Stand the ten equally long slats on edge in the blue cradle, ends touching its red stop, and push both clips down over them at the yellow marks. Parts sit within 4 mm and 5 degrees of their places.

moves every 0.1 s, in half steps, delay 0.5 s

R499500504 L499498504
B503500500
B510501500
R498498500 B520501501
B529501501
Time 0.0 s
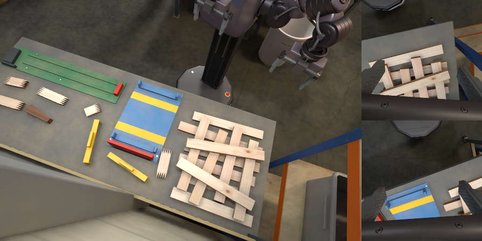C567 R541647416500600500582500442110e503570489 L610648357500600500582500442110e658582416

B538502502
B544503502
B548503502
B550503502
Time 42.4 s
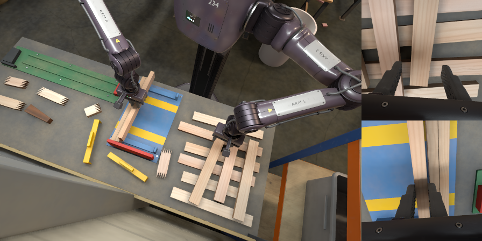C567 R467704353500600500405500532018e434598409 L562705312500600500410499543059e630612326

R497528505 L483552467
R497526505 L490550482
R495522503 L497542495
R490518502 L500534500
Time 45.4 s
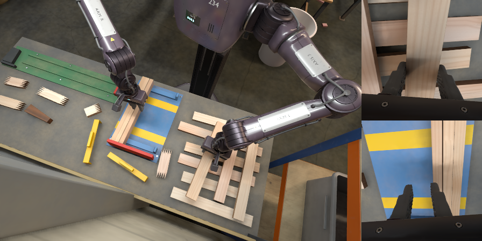C567 R471701347511599496406512531026e432598410 L550714302492600503409491541044e620614319

R564496466488498464500 L425492571513492540500
R556498474492498471500 L441494558509492533500
R545506482494498481500 L461496539507494521500
R532512489496500489500 L480496523502498512500
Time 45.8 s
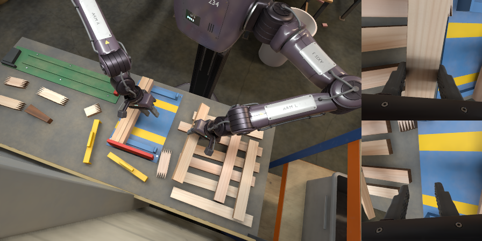C567 R490697337545588487416547525038e430606412 L529705322458589515416455530044e627615323

R521512493 L492498510
R514510499 L497500505
R507506503
R500502502
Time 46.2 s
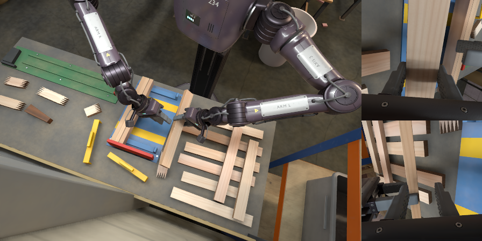C567 R503696329566573482430568520038e431616410 L514704335435574519429433520044e628620324

hold
hold
R501498504500500500462
hold
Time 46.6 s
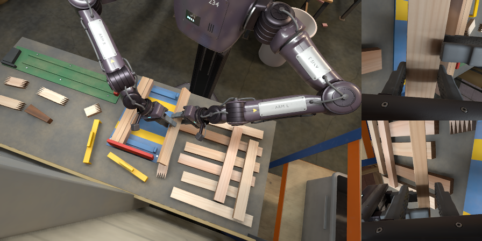C567 R508699328568571481432571519038e432621408 L512704337433571519431430520044e627621324

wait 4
R500498502
hold
L499498504500500500518
hold
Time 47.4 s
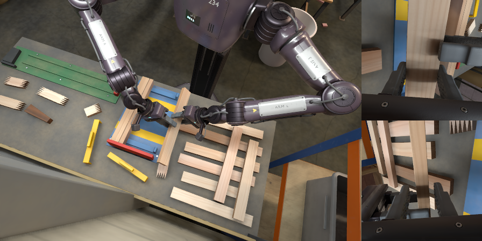C567 R508699328568571481432571519029e433621407 L512704337433572519431430520044e627621324

hold
hold
hold
L504496501
R499496504 L512490499
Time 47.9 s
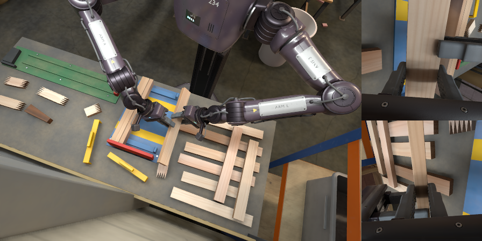C567 R508699328568571481432571519018e433621407 L512704337433572519431430519045e627621324

R493498508501500504500 L527482494500500498500
R484500514502500510500e499482496 L547478488498500492500
R472502522506500517500e500470498 L574480482495502485500
R459504529507502523500e496464501 L595484476493502479497
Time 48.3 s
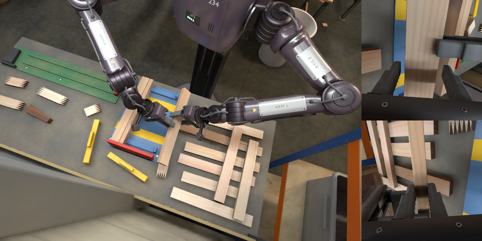C567 R508699328568571481432571519018e433621407 L512703337433571519431430520062e627621324

R446506536509502531500 L609494473493504475500
R439510542511502534500 L614504470491504469500
R438508544512502536500 L616510469491504467500
R437506542512502536500 L616514467489504468500
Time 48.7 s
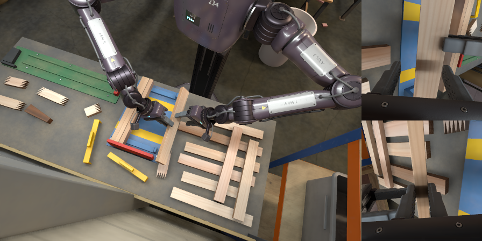C567 R505700329564575482428567520018e432619407 L520700335436574518429433521062e633619328

R437508542512502538500 L616516467489504468500
R440506543512502536500 L614516470489504468500e516504527
R441504541511502534500 L610514470489502470500e513506524
R447502538511502532500 L600512472492502473500e508504519
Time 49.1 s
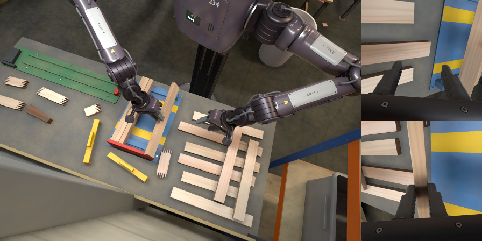C567 R493702337544589487415546526018e432610408 L545699328452587514417450526059e645616339

R459502529509502525500 L577508479493502479500e505502513
R472502520506502517500 L552506487495502485500
R484500512 L527504494496502491500
hold
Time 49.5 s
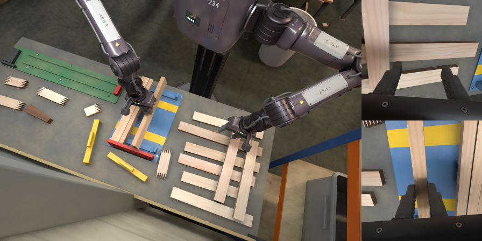C567 R481703345521598494407522529018e433603408 L567702321471595509410470531059e651616347

R499498504502500500500 L500498502
hold
hold
hold
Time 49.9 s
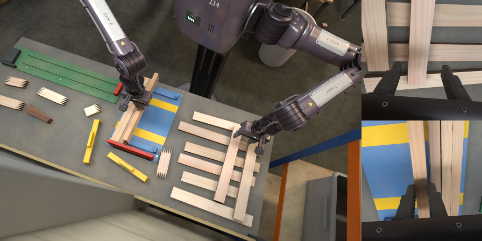C567 R472704351500600500405500532018e436599406 L585705316487599504407486533059e653617352

hold
R498502502 L497502495
R498506502498500500500 L491510486
R498510502 L484520473
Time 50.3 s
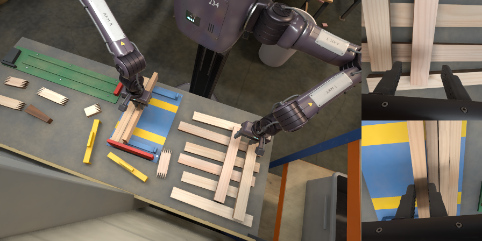C567 R471704351500600501405500532018e436599405 L585705316488599504407487534059e653616352

R499516504 L479530459500500498500
R500522502 L475540452
R500526502 L476550454
R498526502 L481552467
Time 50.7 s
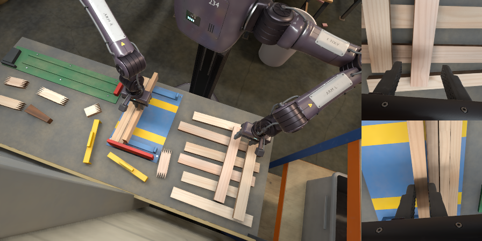C567 R471705351500600501405500532018e436599405 L585705315488599504407487533059e653616351

R497526505 L486550483
R493522504e506510491 L491542496
R490518502 L495532503
R489512498 L499522504
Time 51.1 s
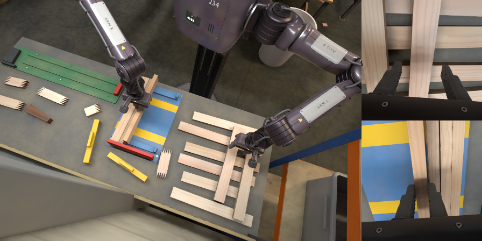C567 R471709351500600500405500532018e436601404 L580713305489599504407488534059e646616341

R491508496 L499514504
R493504495
R493502497
hold
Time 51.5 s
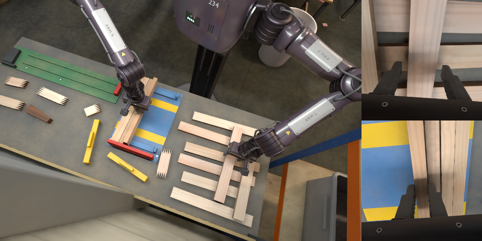C567 R470715351500600500405500532018e436604403 L578724301489599504407488533059e640618334

hold
hold
hold
hold
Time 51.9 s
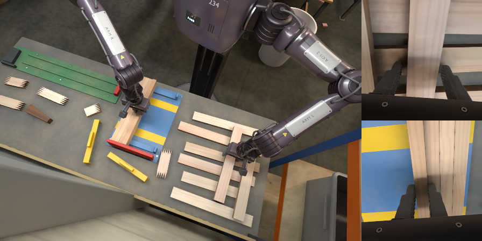C567 R469717350501600500405501532018e437605403 L577727301489599504407488534059e639619333

L498498500
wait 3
R498500502500500500500
hold
hold
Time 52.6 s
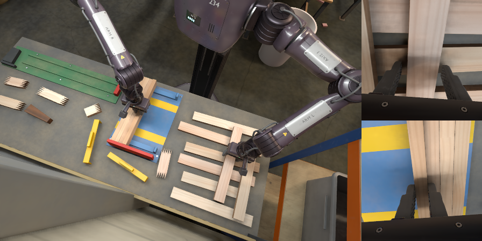C567 R469717350501600501405501532018e437606402 L577727301489599504407488534059e638619333

hold
R500498502
hold
hold
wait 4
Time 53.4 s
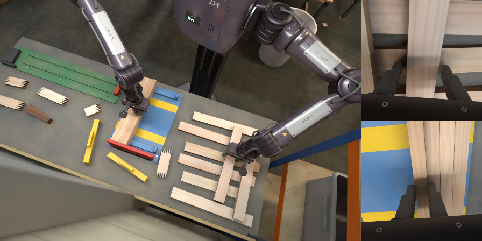C567 R469717350501600501405500532018e437606402 L577727301489599504407488534059e638619332

hold
R498498502500500500510 L498498502500500500460
R498498502500500500508 L498498502500500500460
L500498502500500500460
hold
R501500504
L499498504500500500460
R501498504 L499496504500500500490
R497490503 L500490502500500500490
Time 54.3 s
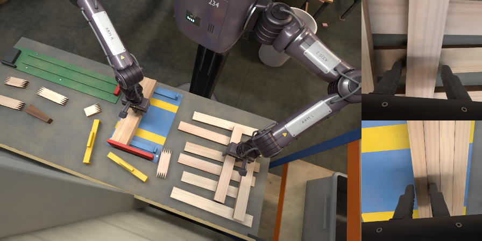C567 R469717350501600501405500532028e437606402 L577727301489599504407488534059e638619332

R494480499498498500500 L500482502500500500490
R498460498 L497468505
R506442499497500497500 L491452508500498502500
R519434494496500489500 L475442516502498508500
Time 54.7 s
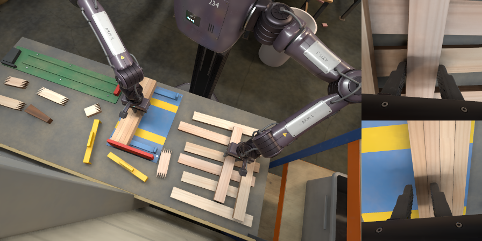C567 R469717350501600501405500532026e437606402 L577727301489599504407488533046e638619333

R530434486494500481512 L454438526505500515500
R540448477493498475500 L429440542509498523500
R549468473491498469500 L409444552510496529500
R555484470489498466500 L398458557511498534500
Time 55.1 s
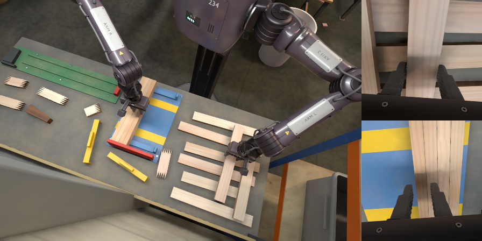C567 R469711349501600500405501531026e436603404 L577722301489599504407488533046e640618334

R555492470489498466500 L394472559512498536500
R555496472489498466500e494532501 L392482562510496537500
R555496472489498466500 L394490561510496537500
R555494472489498466500 L394492561512498536500
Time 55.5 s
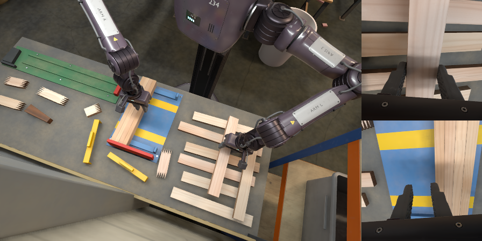C567 R475699345513599496406514530026e433599409 L567711307478597508408476531046e642617336

R553494472489498466500 L394492561512498536500
R548494474489498470500 L403494555509496533500e467516470
R544496476492500473500 L418494548506496529500e463516471
R537502484494500481500 L444492532505498522500
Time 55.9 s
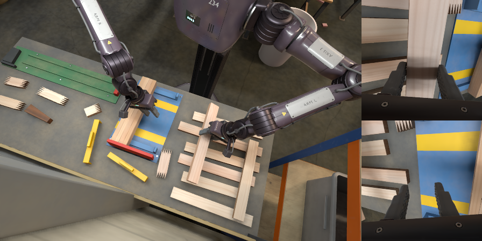C567 R487697338539592488412540527038e431605410 L544704319454587515417451526046e642617336

R530508489496500489500 L468496521503500514500
R525512495 L484498512
R518514498500500498500
R508508500
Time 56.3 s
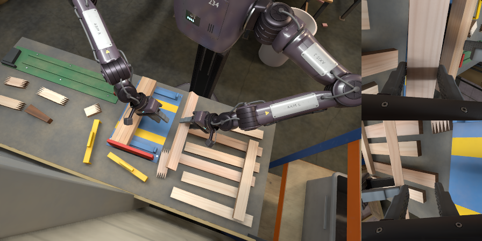C567 R500696331562576482427565521038e430614411 L519703333431569521434428519046e636620330

R503504503
hold
hold
hold
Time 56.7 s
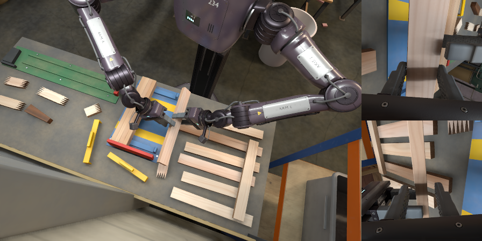C567 R507698328568571481432571519038e432619408 L513702336425562522440422517046e632623327

hold
hold
hold
hold
R498498502500500500462
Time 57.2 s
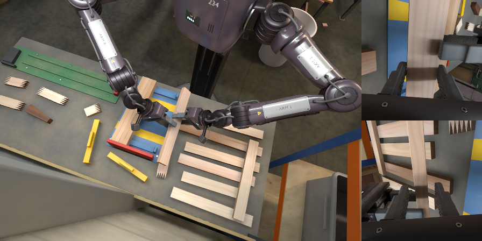C567 R508699328568571481432571519038e432621408 L513702336425562522440422517046e632623327

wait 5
L500500502500498502517
hold
L500498502500500500500
hold
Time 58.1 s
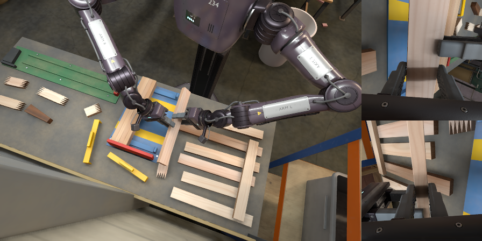C567 R508699328568571481432571519019e432620407 L513702336425562522440422517046e632623327

hold
hold
L503498503
L506494501
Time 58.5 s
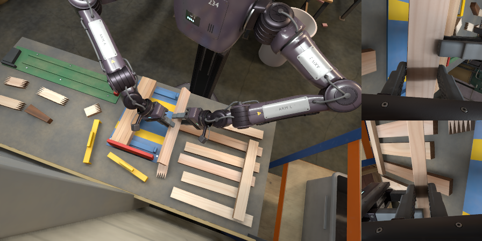C567 R508699328568571481432570519019e433620407 L513703337425562522440421517046e632623327

R499498504 L518488496
R495498507501500504500 L535482491497500497500
R486500513502500510500 L558480484496500493500
R477502519503500516500 L582482472497500486500
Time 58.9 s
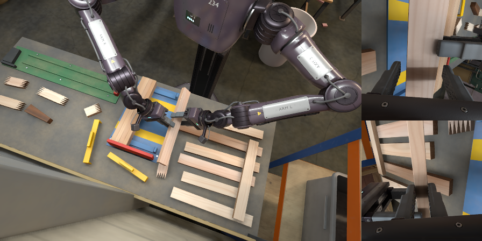C567 R508699328568571481432570519019e432621407 L513702336425562522440422517063e632623327

R470504525506502519500 L598488463494502483497
R465504528507502523500 L606496459493502479500
R459506529508502527500 L607502457493502475500
R457506530508502529500e507460492 L607504457493502475500
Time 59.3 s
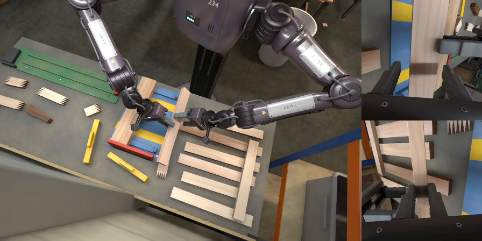C567 R507699328567572481431570520019e432620407 L517700335425563521439422517063e636621330

R459504529508500527500 L607504457493502475500
R460504531510500527500 L609506456493502475500
R460504531510502529500 L609510456493502475500
R460504531508502529500 L609512454493502475500e504502511
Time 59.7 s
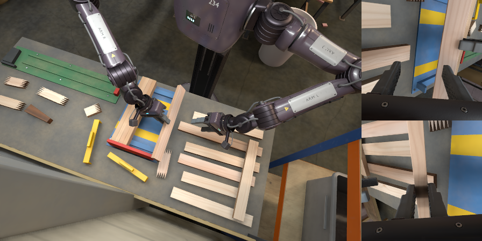C567 R501701333555582483422558523019e432615408 L538698327434572519431431520063e647616342

R458504532508502527500 L609512454493502475500e504504507
R458504532510502527500 L609512456493502475500
R461502529509502525500 L606512459493502477500
R465502526507500523500 L596512461493502479500
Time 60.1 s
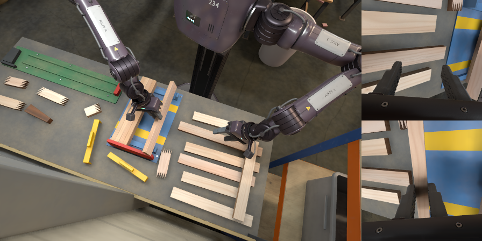C567 R492702339536592489411538527019e433607407 L562699317448584515420446525060e653614351

R472500522506500519500 L579510469494500481500
R483498516505502513500 L555506478495500485500
R490498510 L532502489
R495500507500500502500 L513500495497500497500
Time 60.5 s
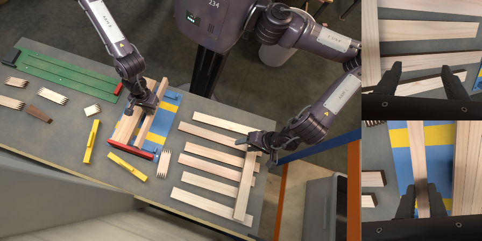C567 R483704345516599495406516530019e435602405 L586702307464593511412463528060e655614355

hold
hold
hold
hold
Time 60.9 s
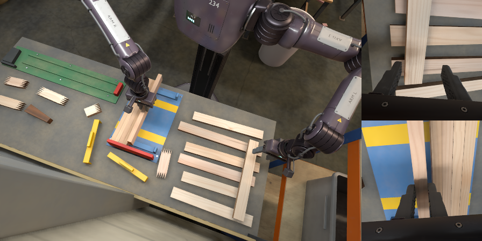C567 R477704349501600499405501531019e438599403 L604704299477597508408476530060e655613355

hold
hold
R500496502
hold
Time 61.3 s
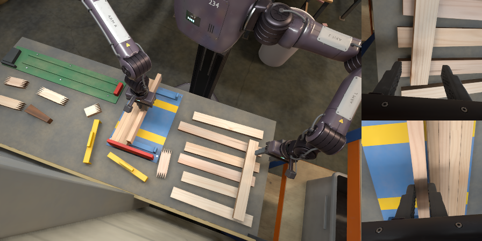C567 R476704349500600500405500531019e438599403 L605704298479597506407478530060e655613355

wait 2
R499502504 L497502497
R499504504 L491510488
R498510502 L484520473
R498516502 L477528458500502500500
R498524502 L472540455
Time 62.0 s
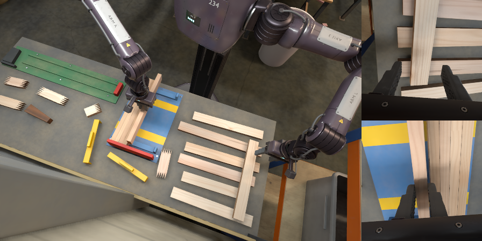C567 R476704349500600500405500531019e438599403 L605704298479597507407478530060e655613355

R498526502 L472548457500500498500
R499528504 L477550470
R497526505 L483548485
R493522506 L487540499
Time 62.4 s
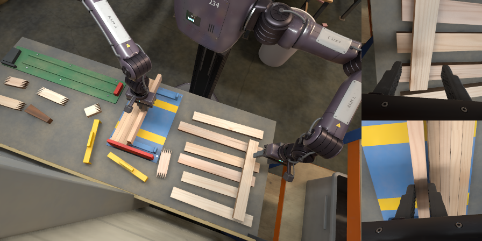C567 R476706349500600500405500531019e438600403 L604707295479597506407478530060e653614351

R490518502 L493532504
R489512498 L495522503
R491508496 L497512503
R493504495
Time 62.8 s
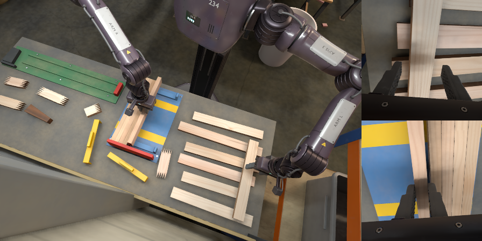C567 R476712349500600500405500531019e438604401 L598718285479598508407478531060e645617339

R493502497 L499500504
hold
hold
hold
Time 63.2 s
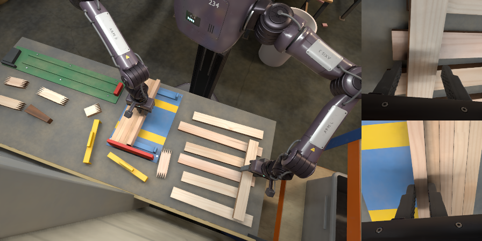C567 R474716349500600500405500532019e438606401 L596725284479598507407478531060e642619336

hold
hold
hold
hold
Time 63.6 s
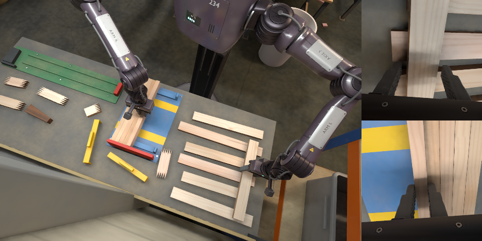C567 R474717348501600500405501532019e438607400 L596726285479598507407478531060e642620336

L498496502
hold
hold
hold
R498500502500500500500
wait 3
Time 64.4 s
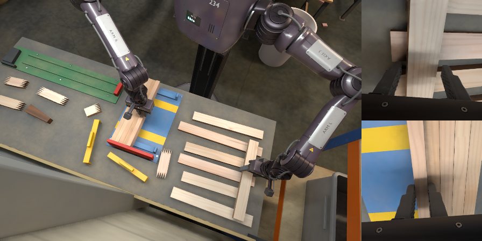C567 R474717348501600500405501532019e438607400 L595726285479598507407478531060e642620336

R498500502500500500510 L498498502500500500460
R498500502500500500508 L498498502500500500460
L498498502500500500460
hold
L500498502500500500460
L500498502500500500490
R498496502 L500494502500500500490
R497486503 L498488502500500500490
R496470501 L497478503
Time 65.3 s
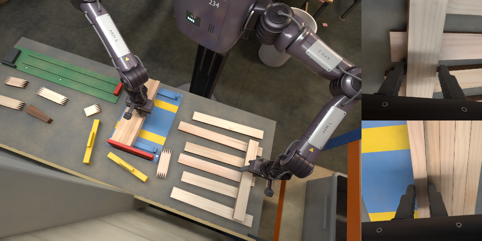C567 R474717348501600500405501532027e438607400 L595726285479598507407478531047e642620336

R500452500 L495462507
R508438498497500497500 L488448511501500504500
R517432494496498491500 L470440523502500508500
R522440489495498485512 L446440536503500514500
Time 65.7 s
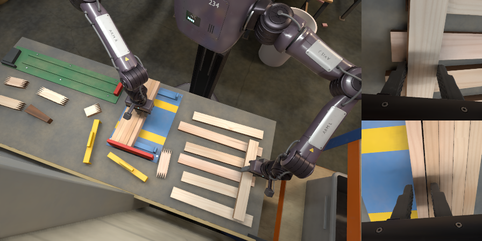C567 R473717348500600500405500532027e438607400 L595726284479598507407478531046e642620336

R528456486493498479500 L425444551506500519500
R533474481493500475500 L409452560509498523500
R537490480492498473500 L401464564510498527500
R537496480492498473500 L402478566508498527500
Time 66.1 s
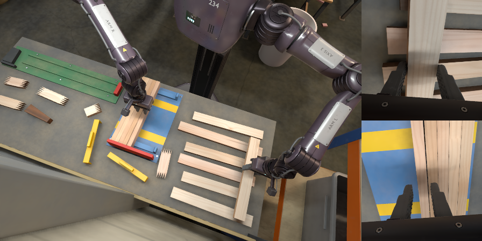C567 R474706347502600499405503531027e437602403 L593717286477597508408476530046e644618338

R537496480493498475500 L402488566508498527500
R537496480491498475500 L400492566508500527500
R537496480490500473500e493524506 L400494566508500529500
R535496480492500473500 L400494566508498529500
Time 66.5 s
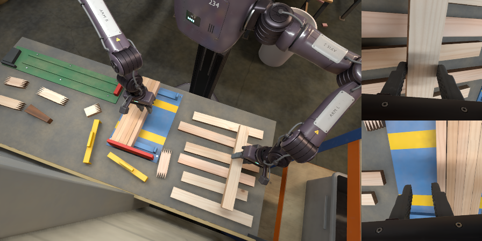C567 R481697343519598494407520530036e434600407 L576706297463592512412461528046e647616342

R535496480493498475500 L400494566508498527500
R535496480493498475500 L400494566508498527500
R535496482492498473500 L402494566508498527500
R533496483491500475500 L407494563506498527500e464526465
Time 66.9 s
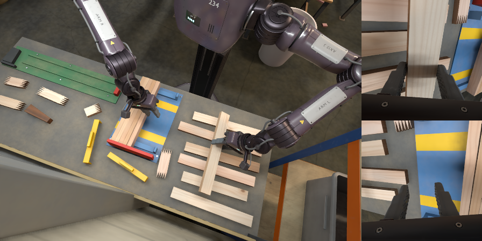C567 R489697338538592488412539526039e432606409 L554704311445582517422443525046e647616342

R532496485492500479500 L418494554505498523500e462522465
R528500488494498483500 L435494542504498518500
R527506490498500488500 L457496530502500512500
R523512493499500494500 L477498517502500508500
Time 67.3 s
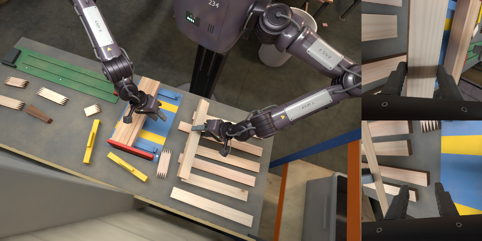C567 R497696333555582484421557523039e431611410 L532703325430568521435427519046e643619338

R518514496
R513510501
R507506503
hold
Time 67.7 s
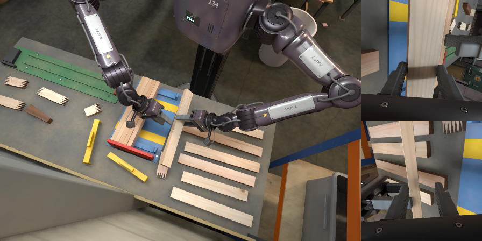C567 R504696329567572481431569519039e431618410 L515702336420555523447417515046e636624331

hold
hold
hold
hold
